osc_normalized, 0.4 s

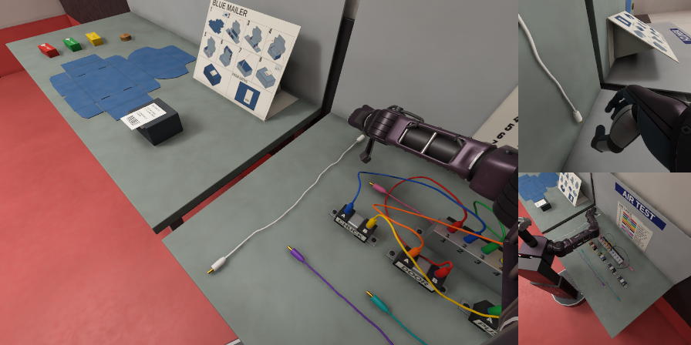R 680 -310 74, 44 -58 -69, 80 60 1, 15, tips 14 20 90, 14 59 91, 6 37 62, -9 34 55, -18 33 50. Base. Head 0 50. Camera 128 -3 535, 64 0 -77, 0 -100 0

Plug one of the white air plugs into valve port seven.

[0.080, 0.031, -0.186, 0.030, 0.041, 0.079, 0.61, 0.000, 0.000, 0.000, 0.000, 0.000, 0.000, 0.000, 0.000, 0.000, 0.000, 0.000, 0.000, 0.000, 0.000, 0.000, 0.000, 0.000, 0.000, 0.000, 0.000]
